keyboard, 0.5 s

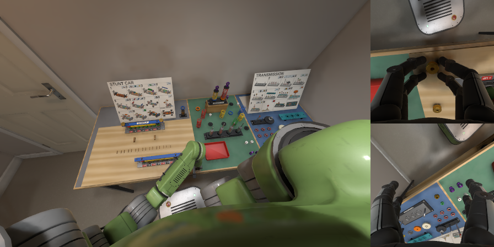R 516 613 170, 0 100 0, -90 0 44, 126, tips 18 -74 147, 18 74 147, -18 74 147, -18 -74 147. L 41 764 194, 0 100 0, -100 0 0, 23, tips 19 19 147, 18 -19 147, -18 -19 146, -18 19 147. Base. Camera 791, 0 84 55, 100 0 0

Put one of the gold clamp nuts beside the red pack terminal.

L> x14 thumb 0 -7 0 index 0 8 0 middle 0 7 1 ring 0 -8 0
